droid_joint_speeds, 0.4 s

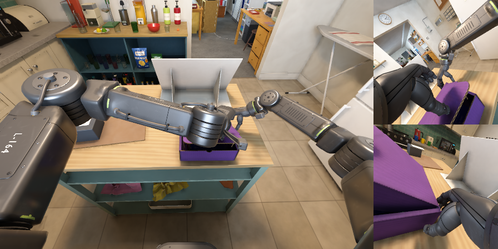R joints 66 44 -73 67 115 -59 -38, 585 -192 915, -23 26 -94, 62 79 7, 48, tips 13 9 104, 18 70 105, 3 70 105, -11 70 102, -23 72 92. L joints 96 13 -97 118 36 -71 91, 453 -130 1058, 24 -22 -95, -84 44 -31, 66, tips 12 -1 105, 18 -79 105, 3 -78 105, -11 -79 102, -23 -80 90. Torso joints 745. Base. Head 0 47. Camera 135 -1 1414, 68 0 -73, 0 -100 0

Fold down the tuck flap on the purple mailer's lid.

[0.00, 0.00, 0.00, 0.00, 0.00, 0.00, 0.00, 0.41, 0.000, 0.000, 0.000, 0.000, 0.000, 0.000, 0.000, 0.000, 0.000, 0.000, 0.000, 0.000, 0.000, 0.000, 0.000, -0.01, 0.00, -0.01, 0.01, -0.03, 0.00, 0.02, 0.15, 0.002, 0.002, 0.000, 0.000, 0.000, 0.000, 0.000, 0.000, 0.000, 0.000, 0.000, 0.000, 0.000, 0.000, 0.000, 0.000, 0.000, 0.000, 0.000, 0.00, 0.00]
